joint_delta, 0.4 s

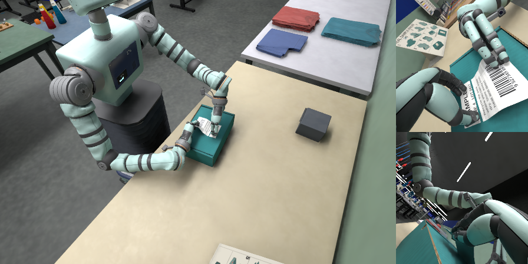R joints 20 19 -9 97 134 -77 -57, 440 -52 886, 11 86 -50, 6 50 87, 0, tips 12 34 104, 18 40 105, 3 41 105. L joints 57 15 -29 84 86 -97 3, 523 -32 872, 0 -1 -100, -24 97 -1, 40, tips 13 -12 104, 18 -65 105, 4 -65 105. Torso joints 217. Base. Camera 690 -572 1579, -26 56 -79, 93 37 -4

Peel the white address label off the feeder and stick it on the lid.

R501501500500500500501500t500499500i500501500m501501500 L498499499494496502495499t500500500i500499501m500499501 B500500500
